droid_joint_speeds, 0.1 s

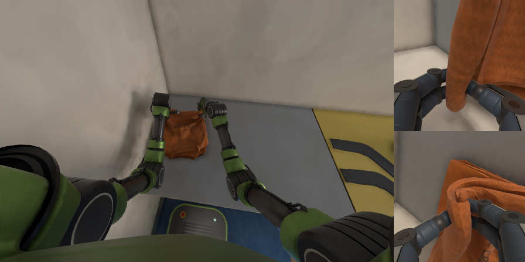R joints -22 24 84 16 -44 166, 701 73 140, 35 27 -90, -76 -47 -44, 5, tips 0 -11 142, 12 11 145, -12 11 145. L joints 3 20 97 -9 -109 4, 681 293 140, 71 23 -66, -68 -3 -74, 2, tips 0 9 142, 12 -11 145, -12 -9 144. Torso joints 621. Base. Head 8 56. Camera 105 11 814, 55 8 -83, 14 -99 0

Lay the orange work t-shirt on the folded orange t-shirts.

[0.01, 0.20, -0.41, -0.04, 0.04, 0.05, 1.00, 0.000, 0.000, 0.000, 0.000, 0.000, 0.000, 0.000, 0.000, 0.000, 0.02, 0.22, -0.45, 0.05, -0.01, 0.07, 1.00, 0.000, 0.000, 0.000, 0.000, 0.000, 0.000, 0.000, 0.000, 0.000, 0.000, 0.000, 0.000, 0.00, 0.00, 0.00]
